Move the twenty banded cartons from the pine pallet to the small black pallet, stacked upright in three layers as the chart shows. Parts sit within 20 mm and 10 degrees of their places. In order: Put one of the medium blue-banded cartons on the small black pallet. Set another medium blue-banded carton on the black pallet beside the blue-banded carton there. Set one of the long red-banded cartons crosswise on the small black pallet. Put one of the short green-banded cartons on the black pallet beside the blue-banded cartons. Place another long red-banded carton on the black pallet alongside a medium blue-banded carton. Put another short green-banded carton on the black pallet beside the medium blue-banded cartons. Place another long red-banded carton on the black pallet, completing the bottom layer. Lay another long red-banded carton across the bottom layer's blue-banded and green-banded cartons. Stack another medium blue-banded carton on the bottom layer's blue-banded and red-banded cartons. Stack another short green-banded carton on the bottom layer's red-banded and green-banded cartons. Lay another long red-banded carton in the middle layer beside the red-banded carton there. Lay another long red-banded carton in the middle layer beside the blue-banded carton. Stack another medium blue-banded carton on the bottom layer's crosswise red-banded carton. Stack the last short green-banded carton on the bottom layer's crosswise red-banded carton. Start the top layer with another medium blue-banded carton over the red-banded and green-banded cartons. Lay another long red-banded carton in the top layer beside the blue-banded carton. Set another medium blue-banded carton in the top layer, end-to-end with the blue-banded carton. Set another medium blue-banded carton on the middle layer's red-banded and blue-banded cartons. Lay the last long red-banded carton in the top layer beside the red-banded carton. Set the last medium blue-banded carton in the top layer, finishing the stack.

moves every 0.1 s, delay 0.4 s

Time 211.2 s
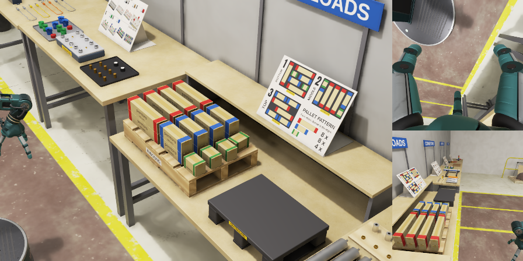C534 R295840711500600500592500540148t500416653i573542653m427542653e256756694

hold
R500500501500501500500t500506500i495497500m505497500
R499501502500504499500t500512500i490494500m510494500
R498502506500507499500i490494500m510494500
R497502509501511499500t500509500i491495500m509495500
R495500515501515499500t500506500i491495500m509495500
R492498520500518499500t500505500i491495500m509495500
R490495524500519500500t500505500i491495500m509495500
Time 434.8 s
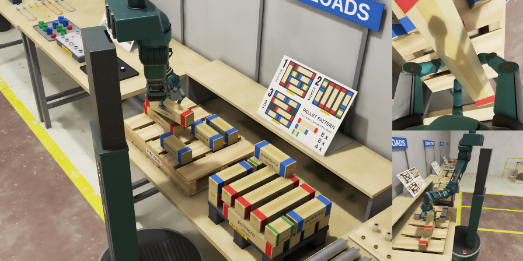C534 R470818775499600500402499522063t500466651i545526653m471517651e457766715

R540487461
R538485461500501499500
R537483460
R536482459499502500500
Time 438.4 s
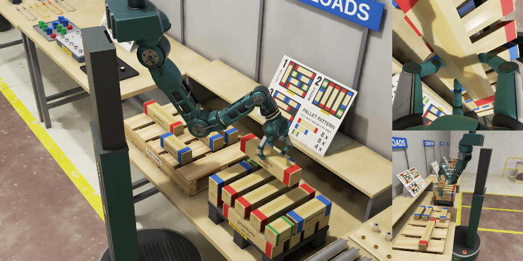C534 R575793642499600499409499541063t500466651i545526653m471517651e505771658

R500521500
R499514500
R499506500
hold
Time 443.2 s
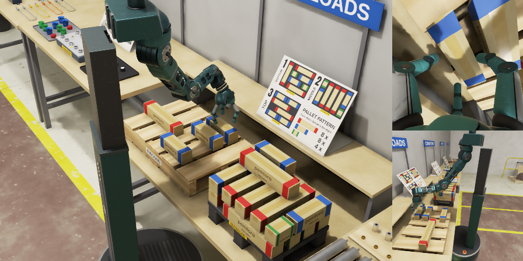C534 R533832764500600500408500540084t500450652i544525653m456525652e487764713

R500516500
R500511500
R500505500
hold
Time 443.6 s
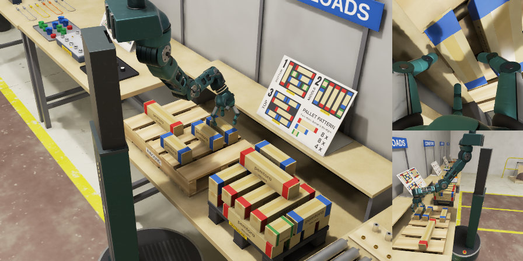C534 R533836764500600500409500541090t500447652i546527652m454527652e487763714

hold
hold
Rt500506500i495497500m505497500
Rt500511500i490494500m510494500
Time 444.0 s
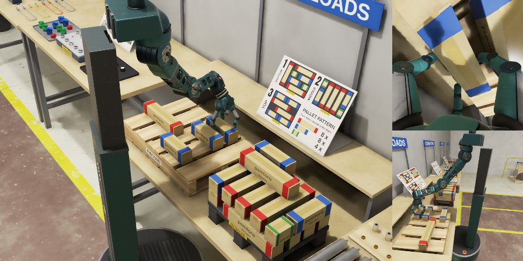C534 R533841764500600500409500541090t500447652i546527652m454527652e488761716

Rt500512500i489494500m511494500
Rt500512500i501500500m510494500
Rt500502500i495497500m503498500
Rt500507498i485491497m511494497
Rt500512496i473485493m517491494
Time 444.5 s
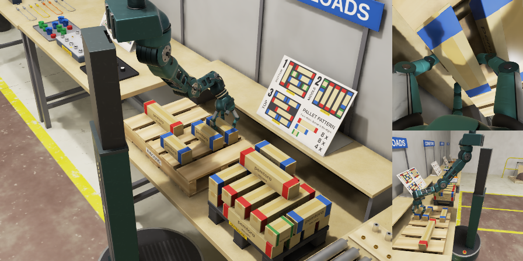C534 R533841764500600500409500541078t500454652i542524652m459524652e488761716

Rt500515496i472484492m520490494
R500497500t500516496i470482491m521489494
R500490500t500515496i472484493m519489494
R500480500
R500470500
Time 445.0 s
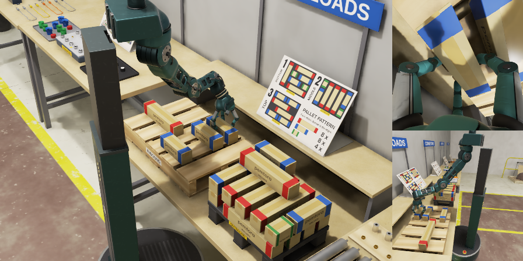C534 R533841764500600500409500541070t500460652i542524652m465520652e488761716

R500464499
R501460500
R507463492
R519467480
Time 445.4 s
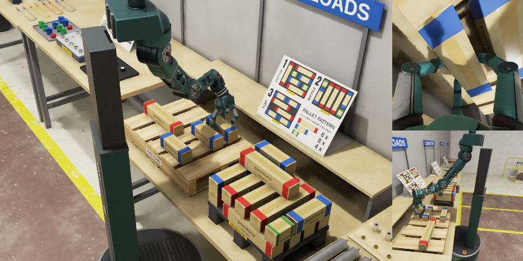C534 R533837764500600500409500541063t500465651i544525653m470517651e487763714

R528473468
R533476462
R534479460
R534482460
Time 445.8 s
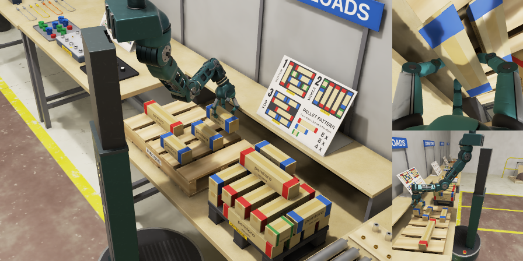C534 R534822763500600501409500541063t500466651i544525653m471517651e487765711

R534483460499499500500
R534483459
R534483458
R534484458
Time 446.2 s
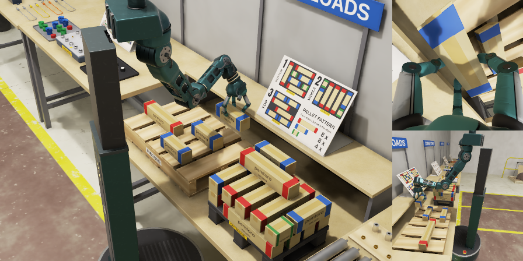C534 R546812748500600501409500541063t500466651i544525653m471517651e491768704

R534484458
R533484457
R532484457
R531485456
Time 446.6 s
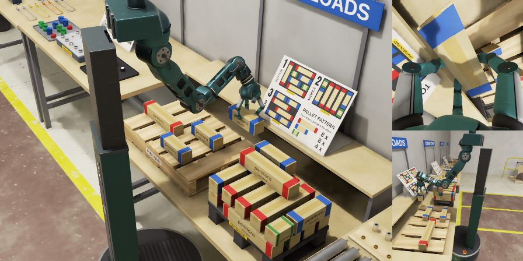C534 R560805731500600500408500540062t500466651i544525653m471517651e497768697

R530485455
R529485455
R529486454
R528486453
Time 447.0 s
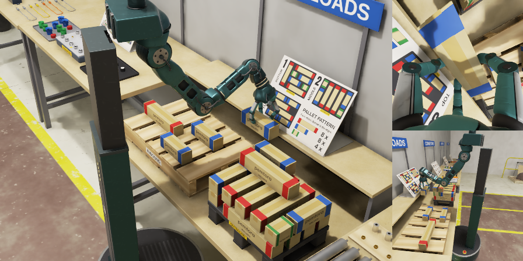C534 R574799713500600500408500540062t500466651i544525653m471517651e505767690

R527487452
R525488452
R523490451
R521491449500501500500
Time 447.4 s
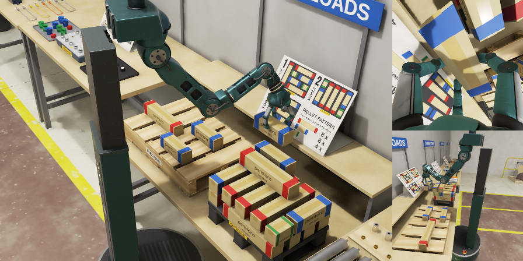C534 R586793695500600500408500540062t500466651i544525653m471517651e513763683

R520493448
R519494448
R518496447
R517497447500501499500
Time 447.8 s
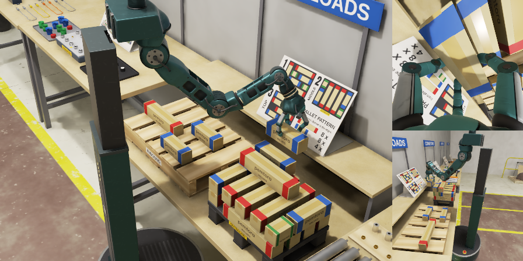C534 R597789674500600500408500540062t500466651i544525653m471517651e521758673

R515499447
R514501449499501500500
R513504454
R510506462
